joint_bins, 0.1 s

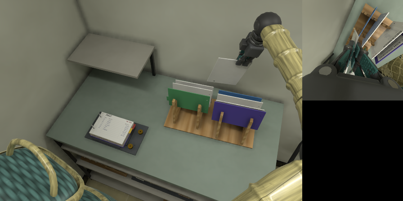R joints 119 40 64 74 -61 -78 103, 915 -285 417, 14 21 -97, -95 -24 -19, 3. Torso joints 710. Base. Camera 91 -293 1213, 51 31 -80, 39 -92 -11

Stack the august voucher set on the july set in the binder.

127 135 132 143 132 142 123 0 128 128 128 128
